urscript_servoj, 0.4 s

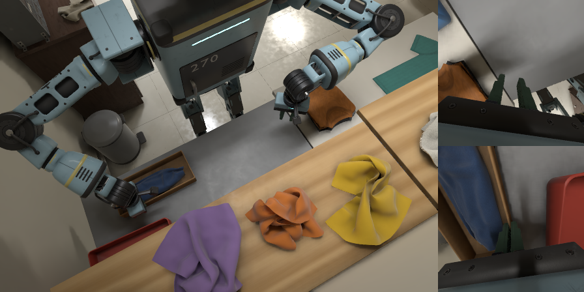R joints 86 83 -114 112 69 -54 -52, 295 -456 49, 0 0 -100, 100 -1 0, 3. L joints 82 47 -99 134 63 -83 49, 283 171 131, 0 0 -100, -65 -76 0, 26. Torso joints 498. Base. Camera 610 -234 1045, -35 13 -93, 47 88 -6
servoj([1.4923, 1.4402, -1.9940, 1.9591, 1.2082, -0.9352, -0.9109]) # right
rq_move(248) # right
servoj([1.4327, 0.8156, -1.7254, 2.3334, 1.1058, -1.4510, 0.8595]) # left
rq_move(195) # left
set_torso([0.498])
set_base([0.000, 0.000, 0.0000])

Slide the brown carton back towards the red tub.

servoj([1.4839, 1.4834, -1.9780, 1.8847, 1.2762, -0.9114, -1.0509]) # right
rq_move(247) # right
